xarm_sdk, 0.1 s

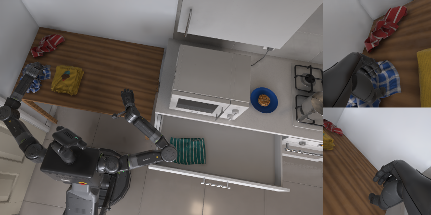R 493 -206 1021, 39 17 -91, 83 37 42, 29, tips 15 24 124, 21 69 125, 4 69 125, -12 69 122, -27 71 109. L 663 464 855, 3 2 -100, -83 -55 -4, 33, tips 15 -21 124, 23 -71 126, 4 -68 126, -12 -69 121, -28 -71 109. Base. Camera -52 -452 2441, 34 0 -94, 14 -99 5
right.set_servo_cartesian([492.5, -206.3, 1020.6, 155.2, 0.2, 114.0])
right.set_gripper_position(261)
right.move_thumb(14.8, 24.4, 124.0)
right.move_index(21.1, 68.9, 125.3)
right.move_middle(4.0, 68.8, 125.4)
right.move_ring(-12.5, 69.3, 121.9)
right.move_little(-27.2, 71.0, 108.9)
left.set_servo_cartesian([662.9, 463.9, 854.7, -177.8, -0.1, -56.7])
left.set_gripper_position(294)
left.move_thumb(14.8, -21.4, 124.0)
left.move_index(23.1, -70.8, 126.5)
left.move_middle(3.7, -68.5, 125.8)
left.move_ring(-12.2, -68.6, 121.5)
left.move_little(-27.9, -70.6, 109.3)
base.move(0.0, 0.0, 0.0)

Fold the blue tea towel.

right.set_servo_cartesian([492.5, -206.4, 1020.5, 155.1, 0.1, 114.0])
right.set_gripper_position(259)
right.move_thumb(14.8, 24.5, 124.0)
right.move_index(21.0, 68.8, 125.3)
right.move_middle(3.9, 69.4, 125.6)
right.move_ring(-12.4, 69.4, 121.9)
left.set_servo_cartesian([664.3, 460.3, 845.7, -178.5, 0.1, -54.5])
left.set_gripper_position(343)
left.move_thumb(14.8, -19.4, 123.9)
left.move_index(22.1, -73.6, 126.0)
left.move_middle(4.0, -73.3, 125.3)
left.move_ring(-12.6, -72.8, 121.6)
left.move_little(-27.5, -74.6, 108.9)
